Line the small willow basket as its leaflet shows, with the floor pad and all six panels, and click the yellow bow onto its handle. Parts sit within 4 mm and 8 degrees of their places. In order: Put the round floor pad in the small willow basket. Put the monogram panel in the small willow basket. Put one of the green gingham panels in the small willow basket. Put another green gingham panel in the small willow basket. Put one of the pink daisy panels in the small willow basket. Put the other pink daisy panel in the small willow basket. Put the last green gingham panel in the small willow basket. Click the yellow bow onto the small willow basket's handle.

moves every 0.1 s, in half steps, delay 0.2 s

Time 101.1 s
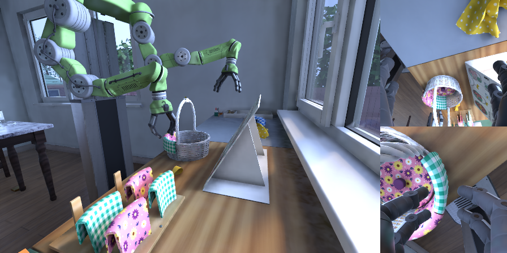C514 R467552434506600503410507457038t518473646i518527646m482527646r482473646e387500441 L554513519483597480575500434126t518574647i518426647m482426647r482574647e489464528

R466496416499514502500
R486500405499516502500
R503500397500516500500
R512500392498514499500
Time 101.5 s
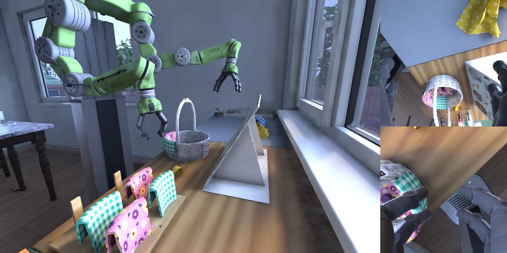C514 R460551417506600503406507466038t518473646i518527646m482527646r482473646e385499441 L554513519483597480575500434126t518574647i518426647m482426647r482574647e489464528

R513500393497514501500
R509500393497516501500
R503500392498516499500
R492500392498516499500
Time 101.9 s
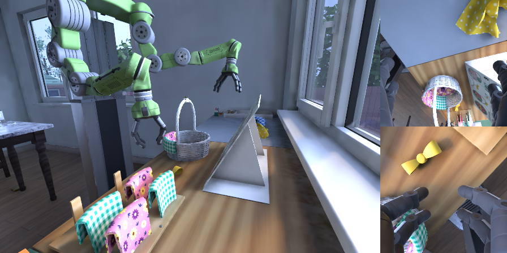C514 R463551395506600503403507477038t518473646i518527646m482527646r482473646e395499435 L554513519483597480575500434126t518574647i518426647m482426647r482574647e489464528

R486498392498518499500
R477498392498518499500
R471498394498518499500
R468498397497520501500
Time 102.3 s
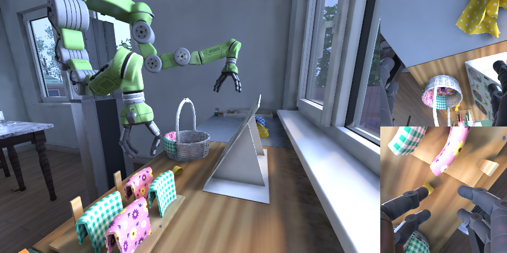C514 R461551372507600502401507489038t518473646i518527646m482527646r482473646e401497425 L554513519483597480575500434126t518574647i518426647m482426647r482574647e489464528

R470498398497522501500
R471500396498522499500
R472500397498522499500
R473500399497522501500
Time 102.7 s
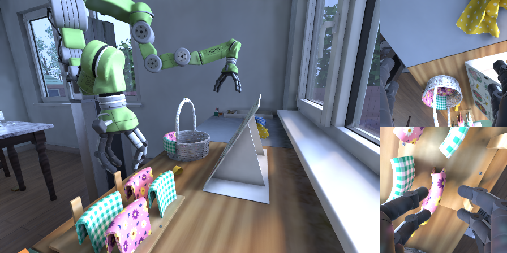C514 R454552350507600501400507504038t518473646i518527646m482527646r482473646e405494412 L554513519483597480575500434126t518574647i518426647m482426647r482574647e489464528

R476498405497522501500
R477498421496518498500
R481498442496514498500
R489498469498508499500
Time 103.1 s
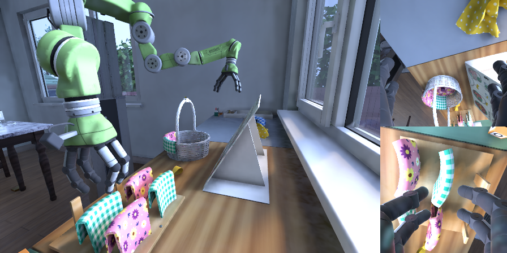C514 R449552330507600500402507519038t518473646i518527646m482527646r482473646e408489398 L554513518483597480575500434126t518574647i518426647m482426647r482574647e488464528

hold
hold
hold
hold
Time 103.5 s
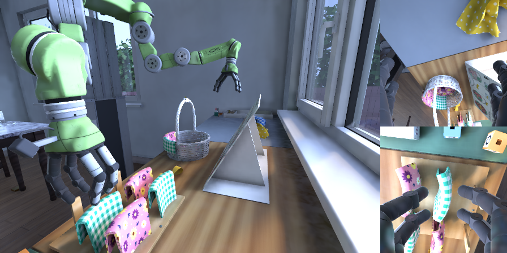C514 R448552326507600499403507523038t518473646i518527646m482527646r482473646e408488395 L554513518483597480575500434126t518574647i518426647m482426647r482574647e488464528

R499526502t501502500i500498500m500498500r500502500
R499550502t501504500i500496500m500496500r500504500
R499554502
R498542499498500499500t500504501i500496501m500496501r500504501
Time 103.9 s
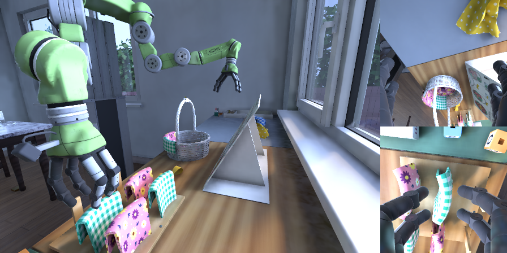C514 R448557326507600499403507523034t519475646i518525646m482525646r482475646e408489395 L554513519483597480575500434126t518574647i518426647m482426647r482574647e488464528

R497524501t500504501i500496501m500496501r500504501
Rt500504500i500496500m500495500r500504500
Rt500506500i500494500m500494500r500506500
Rt500506500i500494500m500494500r500506500
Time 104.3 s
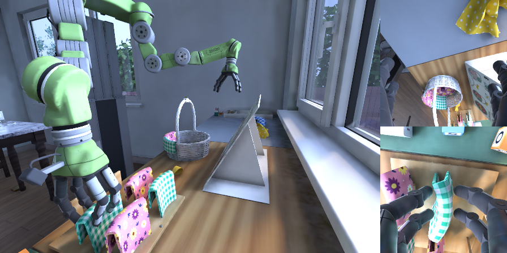C514 R448563326507600499403507523024t519480647i518520647m482520647r482479647e408491395 L554513518483597481575500434126t518574647i518426647m482426647r482574647e488464528

Rt500505500i500495500m500494500r500505500
Rt500506497i500490496m500490496r500510496
Rt500519491i500472486m500472486r500527486
Rt500529483i500459474m500459473r500541474
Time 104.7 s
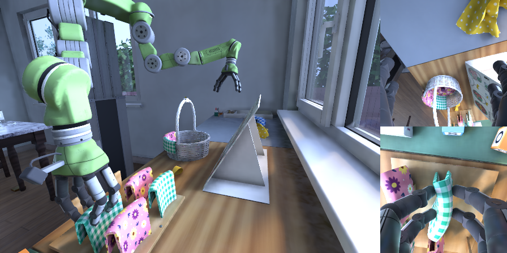C514 R448563326507600498403507523018t519484647i518518647m482517647r482482647e408491395 L554513519483597480575500434126t518574647i518426647m482426647r482574647e488464528

Rt500532481i500457471m500456470r500543471
Rt500531482
R497494501t500530482r500542472
R497472501
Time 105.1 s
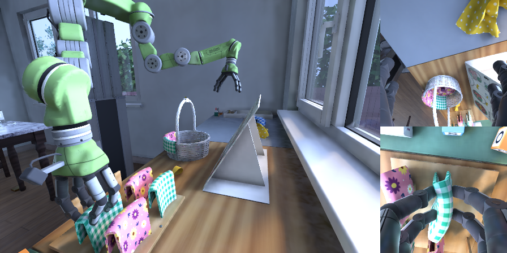C514 R448563326507600498403507523015t518485646i518516646m482516646r482484646e408491395 L554513518483597481575500434126t518574647i518426647m482426647r482574647e488464528

R499446502
R499430502
R499426502
R499432506
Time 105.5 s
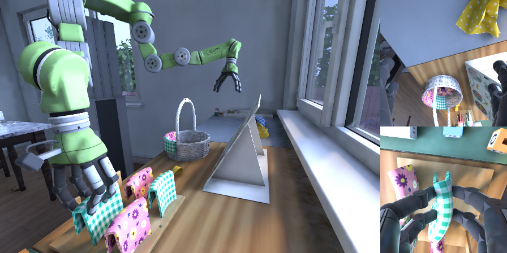C514 R448554326507600498403508523015t518485646i518516646m482516646r482484646e408489396 L554513518483597481575500434126t518574647i518426647m482426647r482574647e488464528

R502442516502504501500
R511454541502508501500
R519464567502512501500
R523472588502516501500
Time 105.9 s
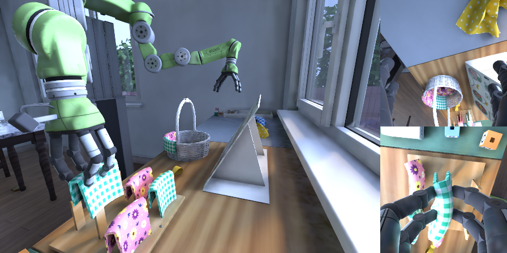C514 R449541330507600498404508525015t518485646i518516646m482516646r482484646e408487399 L554513518483597481575500434126t518574647i518426647m482426647r482574647e488464528

R525474600500518500500
R527478605502518501500
R526482607502518501500
R524488606502518501500
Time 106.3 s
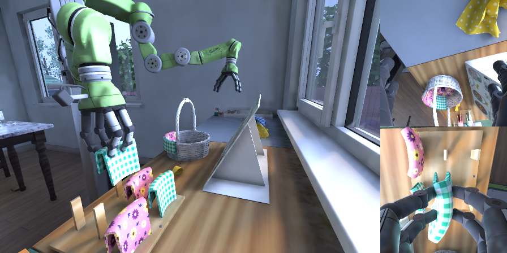C514 R455535350507600496408508537015t518485646i518516646m482516646r482484646e406491413 L554513519483597480575500434126t518574647i518426647m482426647r482574647e488464528

R520490606504518502500
R517492607504520502500
R514494608502520501500
R509498611502518501500
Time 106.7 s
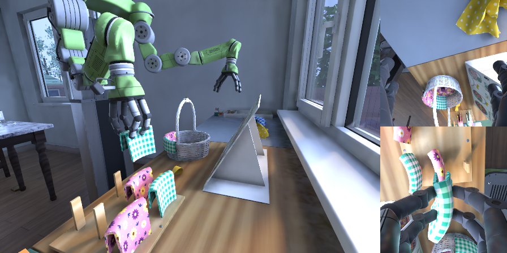C514 R460533372506600495414508550015t518485646i518516646m482516646r482485646e402493425 L554513519483597481575500434126t518574647i518426647m482426647r482574647e489464528

R507498610503518499500
R504500608503518499500
R501502609502518501500
R500504611502520501500
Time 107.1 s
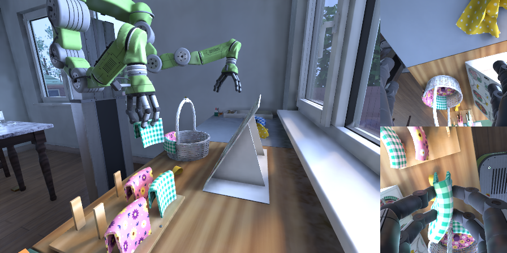C514 R462532395506600494421508561015t518485645i518516646m482516646r482485646e395496435 L554513519483597480575500434126t518574647i518426647m482426647r482574647e489464528

R499504608504520502500
R501504609504518502500e478498517
R506504609503518499500t500529483i500457471m500456470r500541473e485492511
R513506608503520499500e501498507
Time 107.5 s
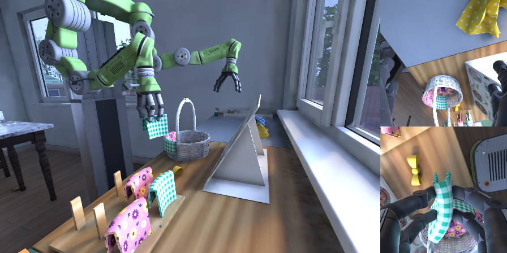C514 R462533418505600494430508571015t518485645i518516646m482516646r482485646e389497440 L554513519483597481575500434126t518574647i518426647m482426647r482574647e489464528

R520510606502520501500e515500506 Le500504500
R530512602502520501500e534504508
R537514601503520499500e543506512
R543516599503520499500
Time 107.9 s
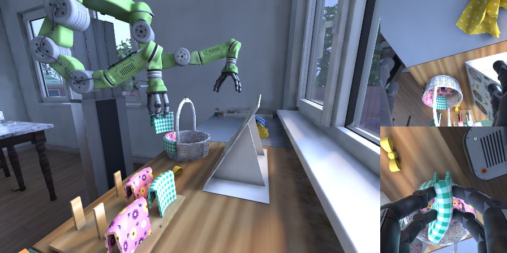C514 R467534441504600493442508581014t518485646i518516646m482516646r482484646e392497442 L554513519483597480575500434126t518574647i518426647m482426647r482574647e489465528

R547516594503520499500
R550518591503518499500
R548516586503518499500
R540512569501514498500
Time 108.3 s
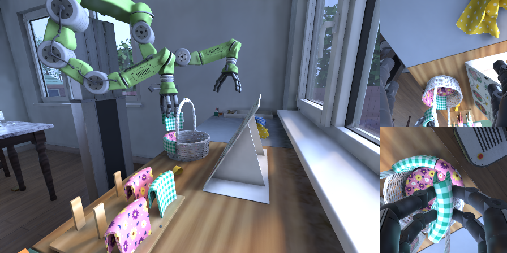C514 R477538461502600493454508588014t518485646i518516646m482516646r482484646e404498447 L554513519483597480575500434126t518574647i518426647m482426647r482574647e489465528

R532510553501510498500
R516506529503506499500
hold
hold
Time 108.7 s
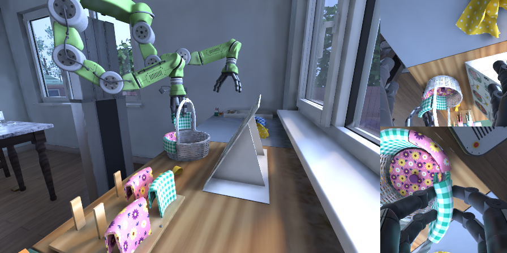C514 R485540472502600493461508592014t518485646i518516646m482516646r482484646e413498452 L555514519483597480575500434126t518574647i518426647m482426647r482574647e489465528

R496498498501500498500
R498502499
R501522503501504498500
R504542502503506499500
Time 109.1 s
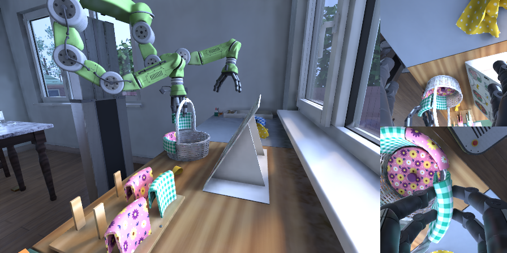C514 R484541472502600493461507592014t518485646i518516646m482516646r482484646e413499452 L554513519483597480575500434126t518574647i518426647m482426647r482574647e489465528

R504554502503504499500
R500560500
R496562498
R496560498
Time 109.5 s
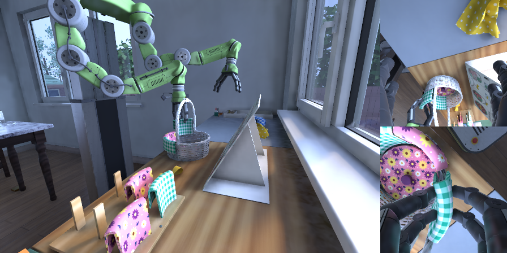C514 R486552473502600494464506593014t518485646i518516646m482516646r482484646e412503451 L554514519483597480575500434126t518574647i518426647m482426647r482574647e489465528

R498548499
R497534501
R497518501
R496506498
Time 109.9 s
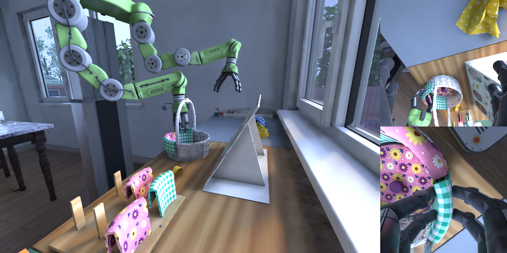C514 R486562473502600494464506593014t518485646i518516646m482516646r482484646e411506451 L554513519483597480575500434126t518574647i518426647m482426647r482574647e489465528

hold
hold
R496502498t501523488i499465480m499465479r499533482
Rt500508497i500487495m500487495r500512496
Rt500499500i500500501m500500501r500500501
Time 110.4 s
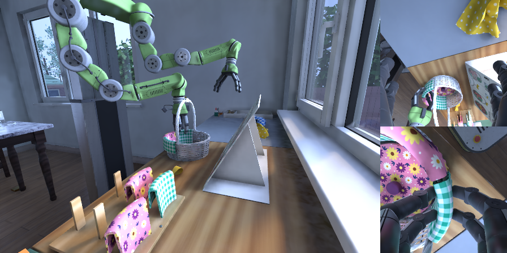C514 R486563473503600494464506593015t518485646i518516646m482516646r482484646e411506451 L554513519483597480575500434126t518574647i518426647m482426647r482574647e489465528

Rt500499500i500501500m500501500r500499500
R496500498t500499500i500501500m500501500r500499500
R496496498t500499499i500502499m500501499r500499499
R498476499t500495500i500505500m500506500r500495500
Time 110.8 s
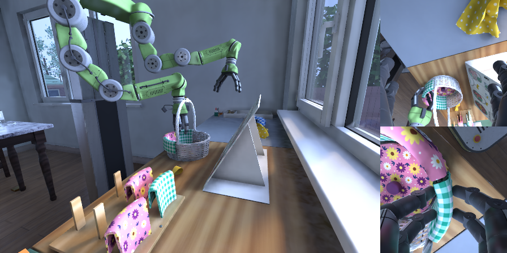C514 R486563473503600494464506593020t518483646i518519647m482518647r482482646e411506451 L554513519483597480575500434126t518574647i518426647m482426647r482574647e489465528

R496456498500502500500t500490501i500509500m500510500r500490500
R492448492500506500500t500492501i500507500m500508500r500492500
R485454480500514500500m500504499
R475464463500524500500i500501500r500499500
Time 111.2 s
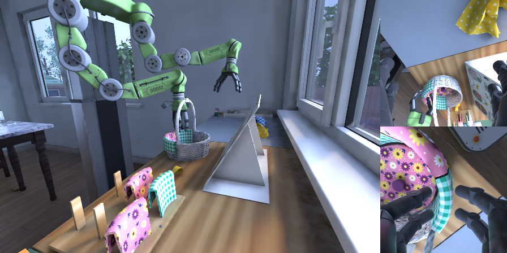C514 R485556472503600494466506594036t518474647i518526646m482527647r482474646e411505451 L554513519483597480575500434126t518574647i518426647m482426647r482574647e489465528

R464474447502534501500
R461482438501538503500
R460486435501540503500
R463488434502540501500
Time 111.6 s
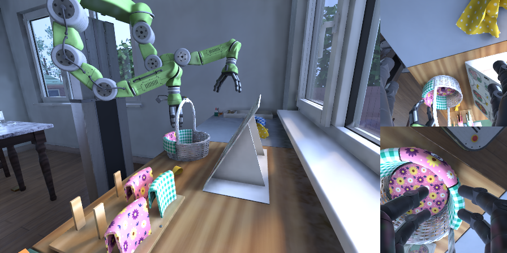C514 R479550462502600495488505599038t518473647i518527646m482527646r482473646e405505447 L554513519483597480575500434126t518574647i518426647m482426647r482574647e489465528

R465490430502540501500
R467492429502540501500
R468494428502540501500
R471496425502540501500
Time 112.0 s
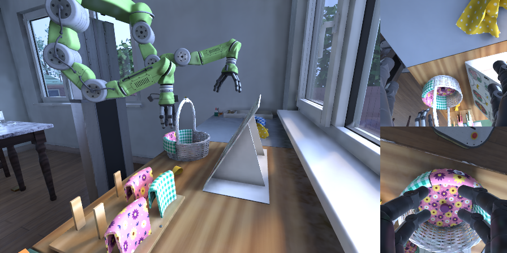C514 R471547448500600497517503599038t518473647i518527646m482527646r482473646e397506443 L554513519483597480575500434126t518574647i518426647m482426647r482574647e489465528

R472498423502540501500
R475500422500538500500
R477500423500538500500
R480500424500540500500
